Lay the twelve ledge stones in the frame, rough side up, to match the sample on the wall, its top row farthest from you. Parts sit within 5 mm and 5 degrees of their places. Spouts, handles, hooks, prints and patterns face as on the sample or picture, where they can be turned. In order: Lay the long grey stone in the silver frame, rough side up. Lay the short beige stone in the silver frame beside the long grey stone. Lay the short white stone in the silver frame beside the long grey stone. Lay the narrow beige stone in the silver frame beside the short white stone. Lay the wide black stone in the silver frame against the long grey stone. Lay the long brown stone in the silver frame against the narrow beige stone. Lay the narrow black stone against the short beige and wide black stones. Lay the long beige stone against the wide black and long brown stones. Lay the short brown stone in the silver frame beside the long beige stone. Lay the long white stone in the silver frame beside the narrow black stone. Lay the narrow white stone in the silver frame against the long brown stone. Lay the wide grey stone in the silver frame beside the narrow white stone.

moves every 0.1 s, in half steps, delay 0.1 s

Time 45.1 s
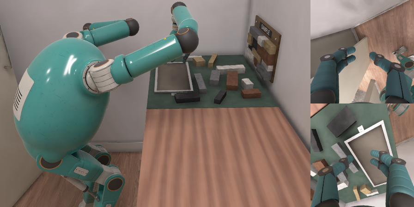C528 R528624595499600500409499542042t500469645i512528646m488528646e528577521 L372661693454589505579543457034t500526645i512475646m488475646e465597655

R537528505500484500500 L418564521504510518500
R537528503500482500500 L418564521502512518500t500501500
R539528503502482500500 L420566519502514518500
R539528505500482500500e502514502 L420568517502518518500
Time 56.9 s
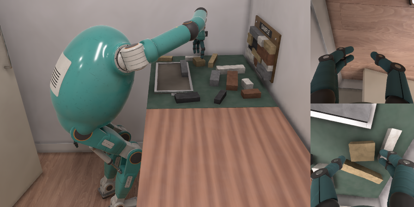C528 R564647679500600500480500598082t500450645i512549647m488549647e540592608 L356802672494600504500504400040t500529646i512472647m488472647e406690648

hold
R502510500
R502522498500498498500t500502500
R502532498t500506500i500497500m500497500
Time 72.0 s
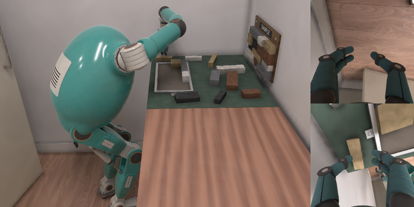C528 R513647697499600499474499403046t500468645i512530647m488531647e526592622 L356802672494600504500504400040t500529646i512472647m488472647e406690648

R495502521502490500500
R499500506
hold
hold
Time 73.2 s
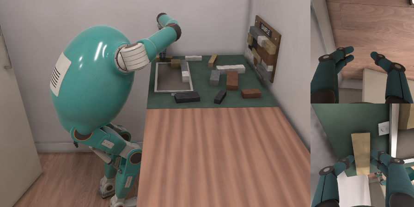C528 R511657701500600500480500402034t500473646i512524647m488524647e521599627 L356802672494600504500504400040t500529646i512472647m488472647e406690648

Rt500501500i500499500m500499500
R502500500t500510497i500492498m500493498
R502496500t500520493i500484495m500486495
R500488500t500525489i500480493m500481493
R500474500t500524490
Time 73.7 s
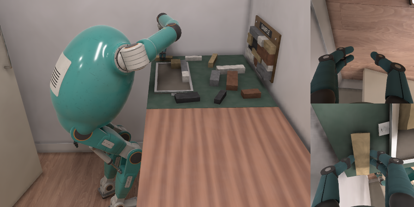C528 R511657701500600500480500402031t500475645i512523647m488523646e521598627 L356802672494600504500504400040t500529646i512472647m488472647e406690648

R500460498502502500500t500524490i500480493m500480493
R504450483500514500500
R510446466500528500500e534464471
R517454445500536500500e552466453
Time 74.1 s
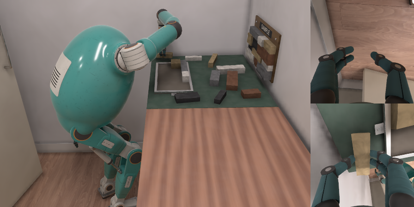C528 R512648699501600500473500404030t500476645i512523646m488523646e524593624 L356802672494600504500504400040t500529646i512472647m488472647e406690648

R524466426500538500500e566470437
R528478409498538502500e572478424
R531488399498538502500e573484411
R532494393498540500500e568492406
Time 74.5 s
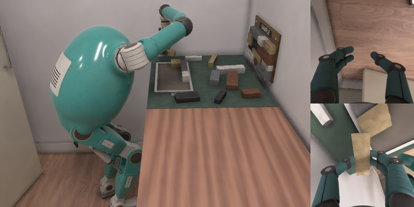C528 R516642684501600501450501413030t500476645i512523647m488523646e536588613 L356802672495600504500504400040t500529646i512472647m488472647e406690648

R532496393498540500500e558492405
R532498395498538500500e549492402
R532502395498538502500e543496399
R532504395500540502500e535498398
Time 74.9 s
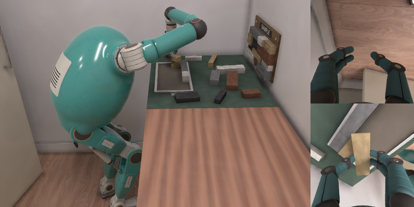C528 R523642661501600500427501432030t500476645i512523647m488523646e549586591 L356802672494600504500504400040t500529646i512472647m488472647e406690648

R532504397500540500500e526498398
R530506405498538500500e517498405
R523506420498538500500e509496418
R518506439498536500500e504496437
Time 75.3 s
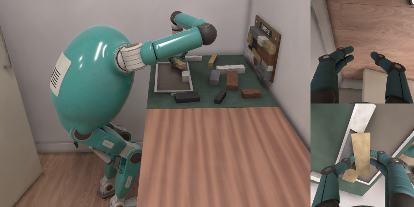C528 R530643639501600501410501456030t500476645i512523647m488523646e555586569 L356802672494600504500504400040t500529646i512472647m488472647e406690648

R512502458498532500500e500494456
R507500479498520500500
hold
hold
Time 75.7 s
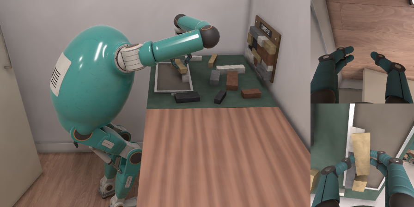C528 R533644629500600500403500477030t500476645i512523647m488523646e555585558 L356802672494600504500504400040t500529646i512472647m488472647e406690648

R500498502500500500500
B500500499
B499499490
B499498473
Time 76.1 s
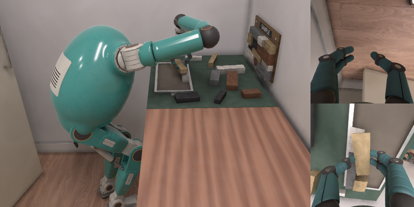C528 R533644629500600500402500478030t500476645i512523647m488523646e555585557 L356802672494600504499504400040t500529646i512472647m488472647e406690648

B499497455
B498496444
B498496440
B498497445
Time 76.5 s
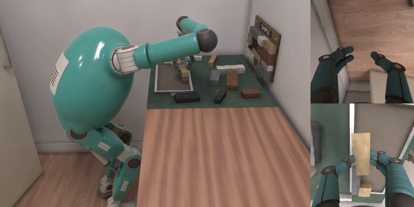C528 R536644615500600499401500490030t500476645i512523647m488523646e549585542 L366802679495600505487504401040t500529646i512472647m488472647e412690649

B499498456
B499498473
hold
hold
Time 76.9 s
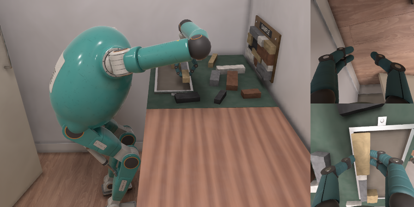C528 R537644599500600500400500503030t500476645i512523647m488523646e541585525 L377802685496600505474504403040t500529646i512472647m488472647e419690649

hold
hold
hold
R500508500
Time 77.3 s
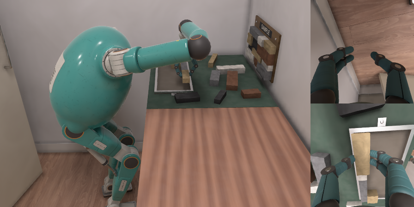C528 R537644599500600500400500503030t500476645i512523647m488523646e541585525 L377802685496600505474504403040t500529646i512472647m488472647e419690649

R500518500502500500500
R500522500
R502520500
R500526502
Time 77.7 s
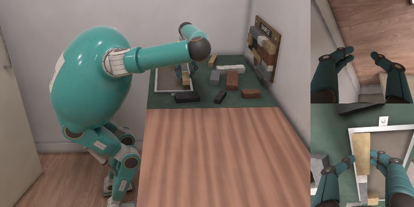C528 R537647599500600500400500503030t500476645i512523647m488523646e541587525 L377802685496600505474504403040t500529646i512472647m488472647e419690649

R499532504
R501530504
R502522502t500518494i500485495m500485495
R506514499t500506499i500495499m500495499
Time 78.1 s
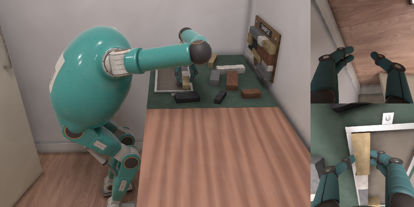C528 R537654600500600500400500503030t500476645i512523647m488523646e542591525 L377802685496600505474504403040t500529646i512472647m488472647e419690649

R508510497t500499500i500501500m500501500
Rt500498500i500502500m500502500
R502502498t500497500i500503500m500503500
Rt500497500i500503500m500503500
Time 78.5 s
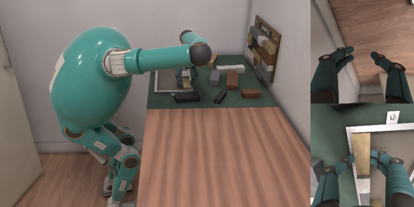C528 R538656599500600500400500503035t500474645i512525647m488526647e542592525 L377802685496600505474504403040t500529646i512472647m488472647e419690649

Ri500503500
Rm500502500
Rt500499500
hold
Rt500499500
R500494500
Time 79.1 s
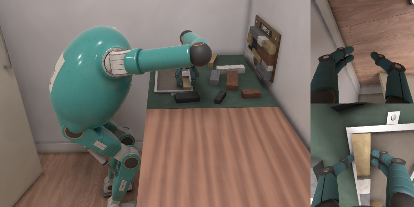C528 R538657599500600500400500503041t500471645i512529647m488528647e542592525 L377802685496600505474504403040t500529646i512472647m488472647e419690649

R500470500
R500448500500502500500t500496500i500504500m500504500
R499454492500512500500t500488500i500512500m500512500e491470493
R498474482500526500500
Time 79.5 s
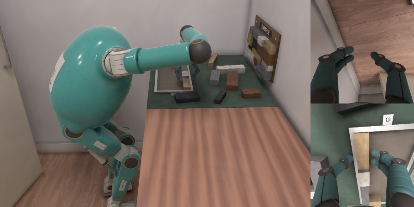C528 R538649599500600501400500505045t500468645i512530647m488530647e542589525 L377802685496600505474504403040t500529646i512472647m488472647e419690649

R498488470500540500500
R499494460500550500500
R498496452498560502500
R495496446498566502500
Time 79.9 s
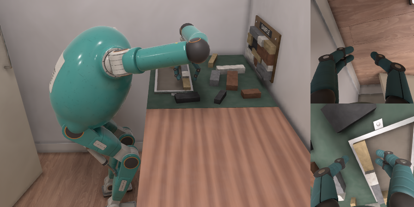C528 R538646590500600500409500542065t500459645i512540647m488540647e538586516 L377802685496600505474504403040t500529646i512472647m488472647e419690649

R494498444500568500500e470486445
R496500442500568500500
R496502442500568500500
R496504444498568500500
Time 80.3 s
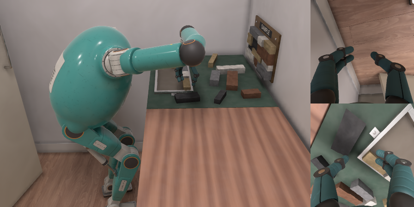C528 R536646578501600500442500582065t500458645i512540647m488540647e531584503 L377802685496600505474504403040t500529646i512472647m488472647e418690649

R497504450500562502500
R498504458500556502500
R498504468500546500500
R497502478498532500500
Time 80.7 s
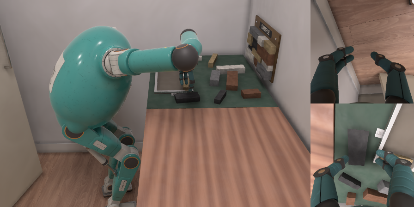C528 R536647569500600500478500597065t500458645i512540647m488540647e525584496 L377802685496600505474504403040t500529646i512472647m488472647e418690649

R498500488498518500500
R499500496500506500500
hold
hold
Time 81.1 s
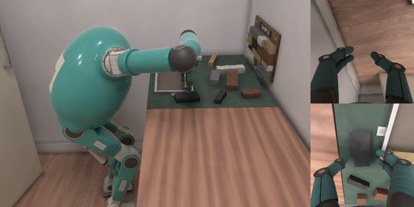C528 R536647567500600500489500599065t500458645i512540647m488540647e523584493 L377802685496600505474504403040t500529646i512472647m488472647e419690649

R502520498500498500500
R503540494t500501500i500499500m500499500e499508496
R503544494t500505500i500497500m500497500
R502536498t500503500
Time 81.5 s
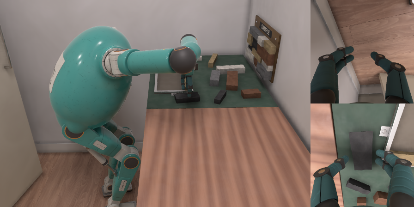C528 R536653566500600500488500599064t500459645i512540647m488540647e523585493 L377802685496600505474504403040t500529646i512472647m488472647e419690649

R500526500t500505500i500495500m500495500
R500514502t500505500i500495500m500495500
R500506500t500505500i500495500m500495500
R500502500t500505500i500495500m500495500
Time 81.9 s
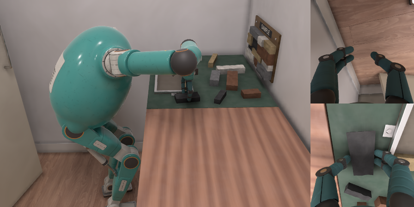C528 R536657566500600500488500599054t500464646i512535647m488535647e524587493 L377802685496600505474504403040t500529646i512472647m488472647e419690649

Rt500504499i500496499m500497499
Rt500514497i500489498m500489498
R500496500t500523493i500482496m500482496
R500490500t500526492i500480495m500480495
R500474500t500526492i500479495m500479495
R500460502500498498500
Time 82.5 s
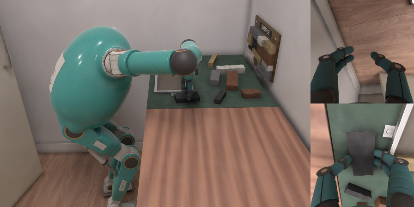C528 R536656566500600500488500599050t500467645i512534647m488534646e524587493 L377802685496600505474504403040t500529646i512472647m488472647e419690649

R498448514500492500500
R494446531500484500500
R491454554500474500500
R487466570500464500500e541482565
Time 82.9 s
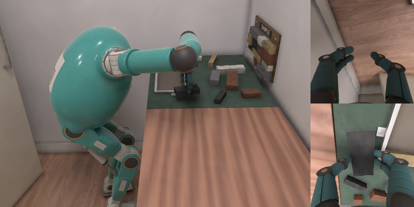C528 R535646570501600500480500598050t500467645i512533647m488533646e527583498 L377802685496600505474504403040t500529646i512472647m488472647e419690649

R484478587500456500500e548482584
R481486597500450500500e550490598
R481492601500448500500e546498603
R481494601500448500500e538500604
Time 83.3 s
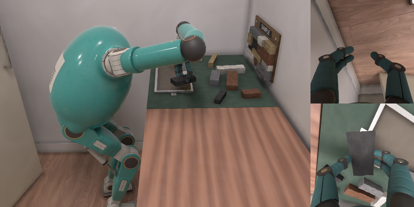C528 R532642590500600500448500585050t500467645i512533647m488534646e538581519 L377802685496600505474504403040t500529646i512472647m488472647e419690649

R481496601502448500500e528500605
R479498602502448500500e520504606
R481498601500450500500e513504607
R481502599500450500500e506510604
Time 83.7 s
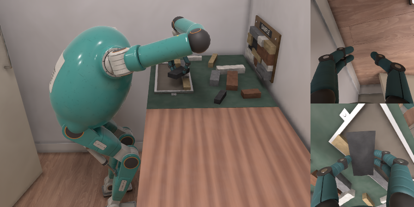C528 R528642610500600500422500562050t500467645i512533647m488534646e542582537 L377802685496600505474504403040t500529646i512472647m488472647e419690649

R481504599502448500500e498508601
R481504599502448500500
R484506591502454500500
R486510577500460500500
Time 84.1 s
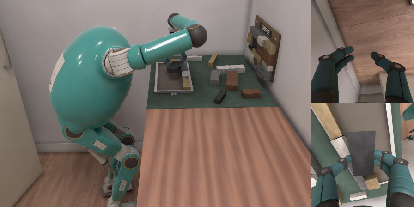C528 R524643634500600500403500523050t500467645i512533647m488534646e541585565 L377802685496600505474504403040t500529646i512472647m488472647e419690649

R490508558500470500500
R491506540502480500500
R497502521502490500500
hold
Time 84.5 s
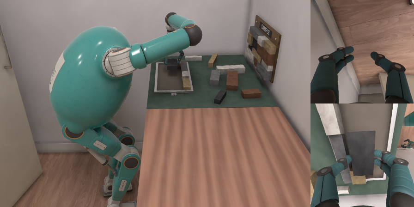C528 R522645645500600499400500504050t500467645i512533647m488534646e539587573 L377802685496600505474504403040t500529646i512472647m488472647e419690649

hold
hold
R498504502
R497512505502500498500
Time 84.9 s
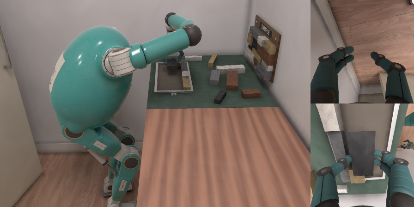C528 R522645646500600500400500503050t500467645i512533647m488534646e539587574 L377802685496600505474504403040t500529646i512472647m488472647e419690649

R496520503e500504502
R498526500e501508504
R501534504e503518504
R501540506t500520495i500484497m500484497e501520508
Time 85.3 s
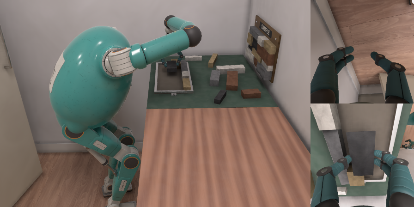C528 R521651647501600500400501503050t500467645i512533647m488534646e539590575 L377802685496600505474504403040t500529646i512472647m488472647e419690649

R501530506t500507499i500495499m500495499
R501514504t500499500i500501500m500501500
R499502504t500498500i500502500m500502500
Rt500497500i500503500m500503500
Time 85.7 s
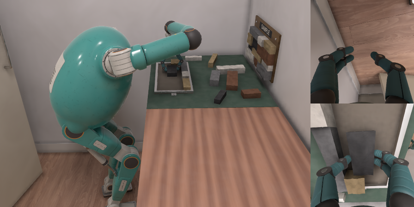C528 R522656648501600501400501503053t500465645i512535647m488535646e539592576 L377802685496600505474504403040t500529646i512472647m488472647e419690649

Rt500497500i500504500m500504500
R500500500
R500498498499500490500t500498500m500502500
R500494498499500478500
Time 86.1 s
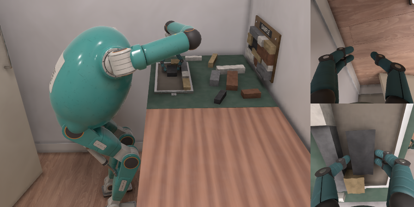C528 R521656648502600501400502503060t500462645i512538647m488538646e539592576 L377802685496600505474504403040t500529646i512472647m488472647e419690649

R498492500498500474500t500499500
R498492500498502474500t500499500
R498494500500502472500
R500496498500500474500
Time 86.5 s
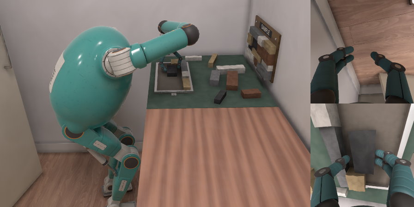C528 R521655648518598500402518503061t500461645i512539647m488538646e536587579 L377802685496600505474504403040t500529646i512472647m488472647e419690649

R516496500
R533498502499500496500
R538500501i500499500
R530500500
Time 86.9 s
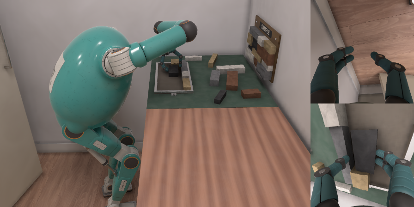C528 R526654648530595500405530503062t500460645i512540647m488539646e535585580 L377802685496600505474504403040t500529646i512472647m488472647e419690649

R516500500
Ri500498500
Rm500497500
Ri500496500m500496500
R502500500i500495500
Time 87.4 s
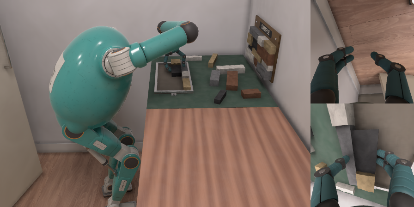C528 R529654648530596500405530503064t500460645i512541647m488541646e536586579 L377802685496600505474504403040t500529646i512472647m488472647e419690649

R494500501m500495500e495488505
R488496502500500498500e493486507
R490470501i500495499m500495500
R498448498t500498500i500501500m500501500
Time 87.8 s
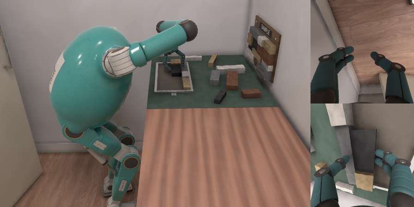C528 R527653648530595499405530503060t500460645i512538647m488538647e535584580 L377802685496600505474504403040t500529646i512472647m488472647e419690649

R511454492500502502500i500503500m500503500
R526474484499502504500i500504500m500504500
R547492473499504506500
R564500463501506508500
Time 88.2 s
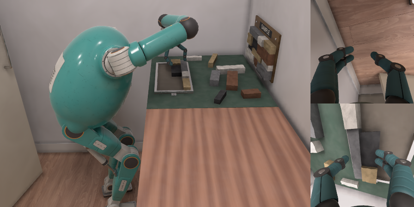C528 R533645645528596499404528505064t500459645i512540646m488540647e537581575 L377802685496600505474504403040t500529646i512472647m488472647e418690649

R579502455501506510500
R588502452501506510500
R592500451501508510500e516508441
R592496449501508510500
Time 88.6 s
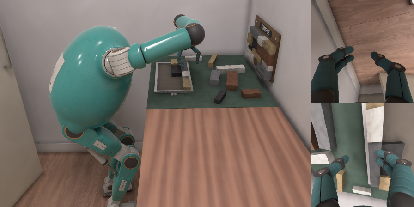C528 R548645636521598499403521509065t500459645i512540646m488540647e541584564 L377802685496600505474504403040t500529646i512472647m488472647e418690649

R592496449501506510500
R592498449502506512500
R592502449502508512500
R592504449501508510500
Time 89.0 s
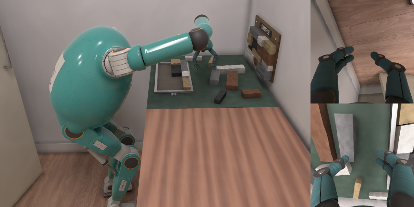C528 R568645624512599499402512515065t500459645i512540646m488540647e543586554 L377802685496600505474504403040t500529646i512472647m488472647e419690649

R592504449501508510500
R592506449501508510500e502512500
R583508454501506508500
R572506462501504506500
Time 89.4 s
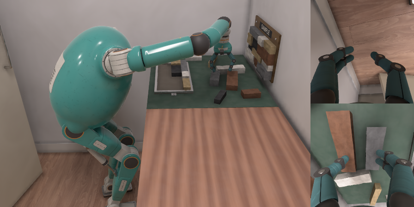C528 R588646613504600499402504521065t500459645i512540646m488540647e544590551 L377802685496600505474504403040t500529646i512472647m488472647e419690649

R555504470501504504500
R538502481500504502500
R519502491
R506502497500500500500
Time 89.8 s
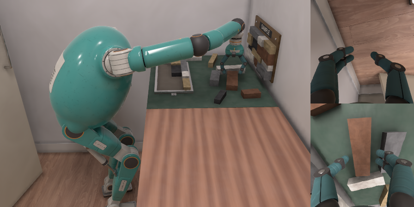C528 R598647607500600500403500523065t500459645i512540646m488540647e544593556 L377802685496600505474504403040t500529646i512472647m488472647e419690649

hold
hold
R501516510
R504532516500502498500t500501500i500499500m500499500
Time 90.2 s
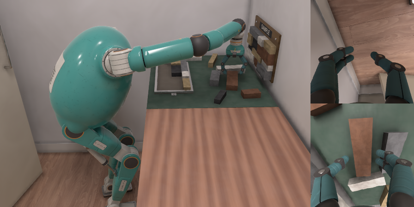C528 R599647607500600500403500523065t500459645i512540646m488540647e544593556 L377802685496600505474504403040t500529646i512472647m488472647e419690649

R504540512t500504500i500497500m500497500
R503536504
R500528500t500505500i500495500m500495500
R500516502t500505500i500495500m500495500
